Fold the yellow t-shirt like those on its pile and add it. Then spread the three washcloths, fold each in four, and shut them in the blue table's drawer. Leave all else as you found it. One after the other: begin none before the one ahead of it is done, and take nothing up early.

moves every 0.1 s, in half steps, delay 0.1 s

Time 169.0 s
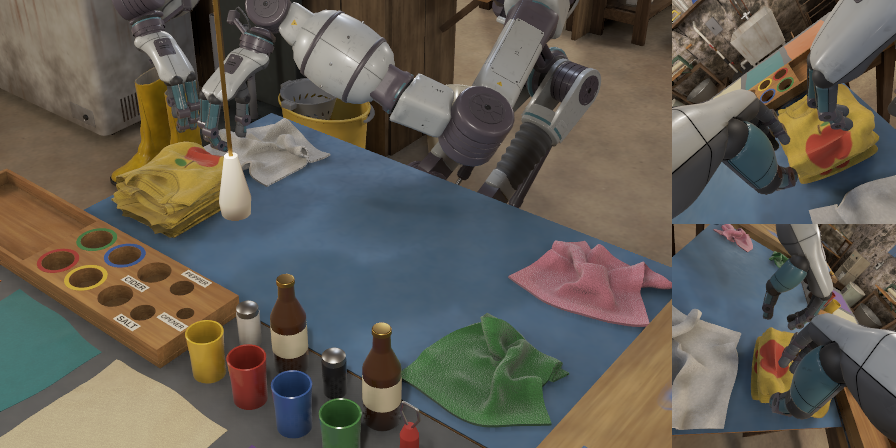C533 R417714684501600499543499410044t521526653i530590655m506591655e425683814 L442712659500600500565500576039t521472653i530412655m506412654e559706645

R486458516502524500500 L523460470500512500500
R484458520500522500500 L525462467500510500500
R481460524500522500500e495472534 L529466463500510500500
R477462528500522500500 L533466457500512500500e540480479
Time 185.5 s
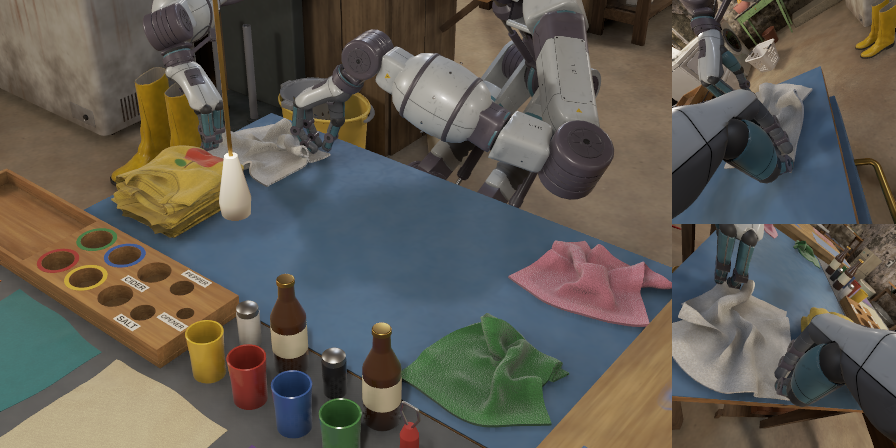C533 R426742704500600500549500413000t522550651i530566653m506568654e426699836 L485740697500600500594500465004t521454653i530430654m506430654e605723640

R500502498 L500502500
R500504498 L500504500
R500506500 L500506500
R500506500
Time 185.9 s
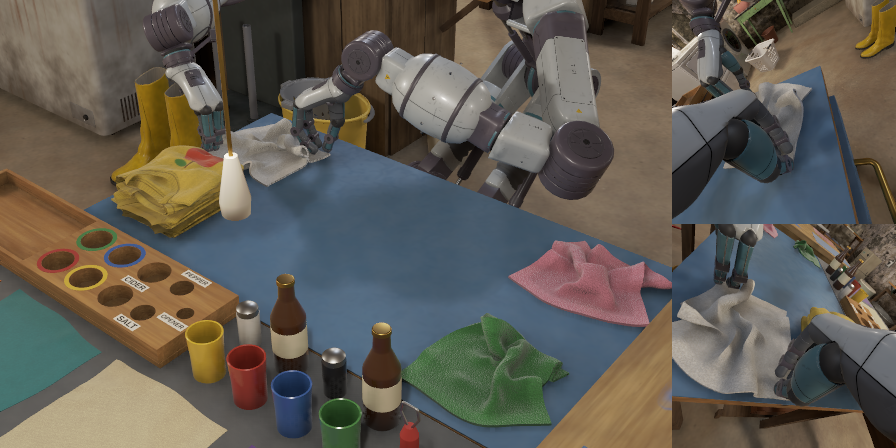C533 R426742704500600500549500413004t521545654i530570654m506570654e426699836 L485741697500600500594500465004t521454653i530430654m506430654e605723640

R500506500 L500504500
R500506500 L500506500
R500506500 L500506500
R500506500 L500504500
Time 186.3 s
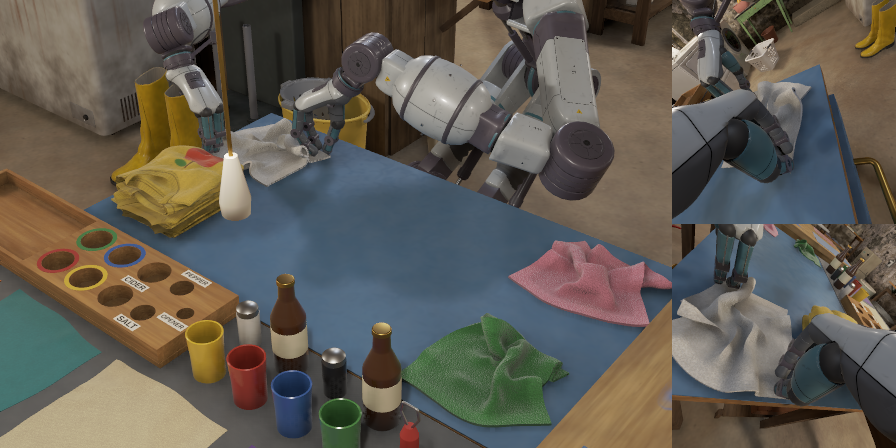C533 R426744704500600500549500413004t521545654i530570654m506570654e426700836 L485742697500600500594500465004t521454653i530430654m506430654e605724640

R500508500 L500504500
R500508500 L500506500
Ri500500501 L500506500
L500506500
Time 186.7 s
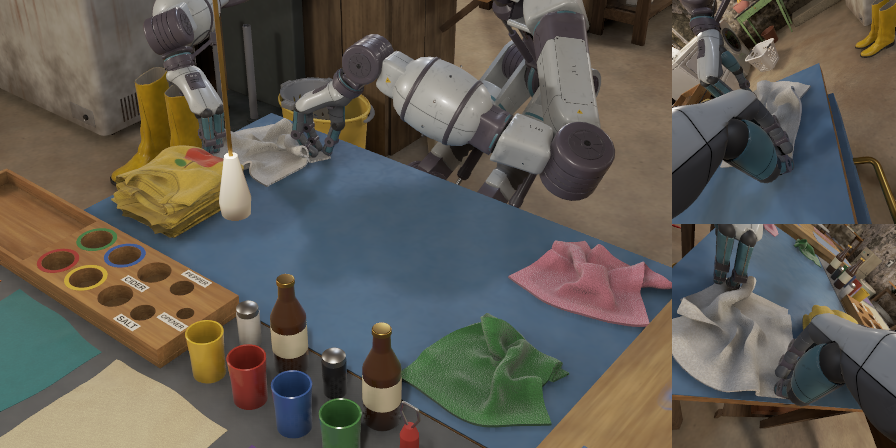C533 R426744704500600500549500413004t521545654i530570654m506570654e426700836 L485743697500600500594500465004t521454653i530430654m506430654e606724641

Rm500501501 L500506500
Rt501501499i500501500
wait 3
L504506500
R498508496i500502500 L508506502i500499501
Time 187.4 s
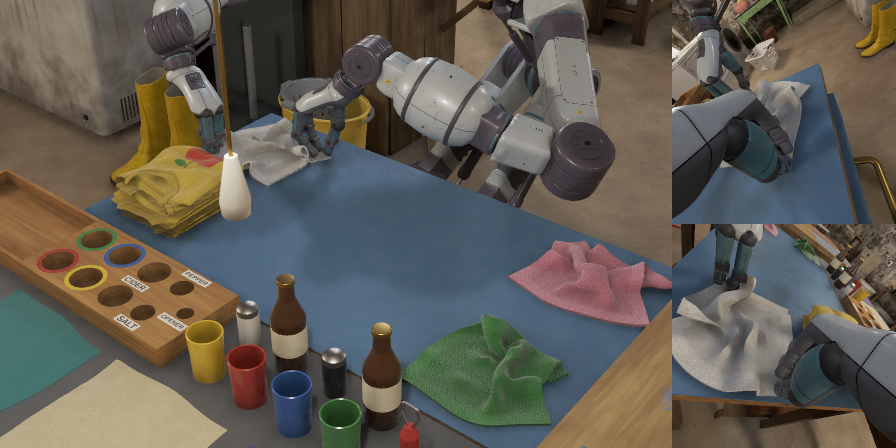C533 R426744704500600499549500413003t521546653i530570654m506570654e426700836 L485743697500600500594500465004t521454653i530430654m506430654e606724641

R498508494 L516506506
R498506492 L520506506
R496506490t500500501i500502501 L522506506i501499500
R496508488t500501500i500501500m500499500 L524506509
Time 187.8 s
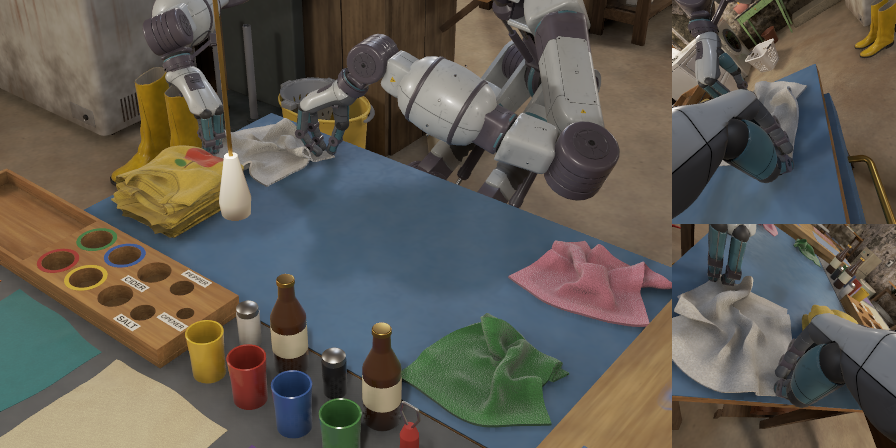C533 R426744703500600500549500413003t522546653i530570654m506570654e426700834 L488743698500600500594500465004t521454653i530430655m506430654e609724640

R496506488t500504499i500498499m500498499 L526506509
R496508488t500507498i500496499m500497499 L526506509
R496506488t500504499i500497500m500499500 L526506509
R496506488 L526506509t500501501
